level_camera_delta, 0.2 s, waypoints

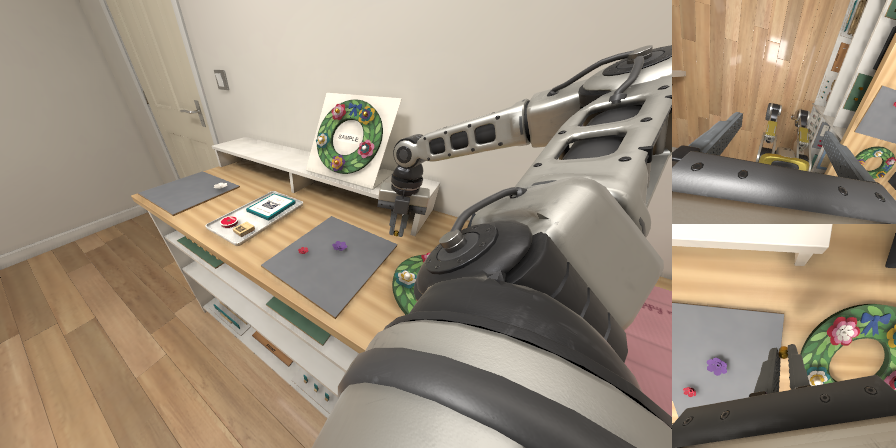R 160 361 485, 0 100 0, 95 0 -32, 13. L -349 51 20, 0 100 0, 56 0 83, 110. Base. Head -56 35. Camera 445, 0 57 82, 100 0 0

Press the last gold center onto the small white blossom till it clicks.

R542499479500501500488 L500500500 B500500500 E500500
